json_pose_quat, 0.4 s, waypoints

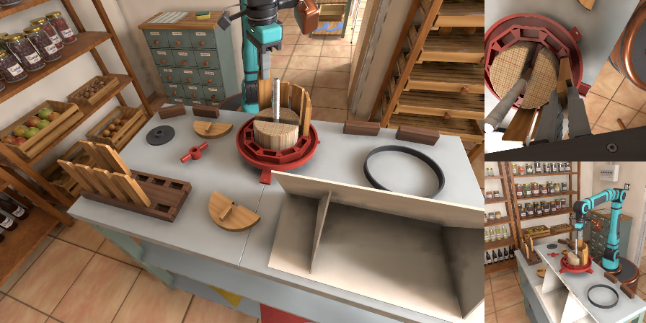R 607 -35 211, 0 0 -100, -98 -20 0, 8. Camera 1179 -123 508, -68 0 -74, 11 99 -10
{"arm": {"position": [0.607, -0.035, 0.211], "rotation": [0.001, -0.776, 0.631, 0.000], "gripper": 0.008}}

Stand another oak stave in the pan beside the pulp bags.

{"arm": {"position": [0.609, -0.034, 0.191], "gripper": 0.000}}
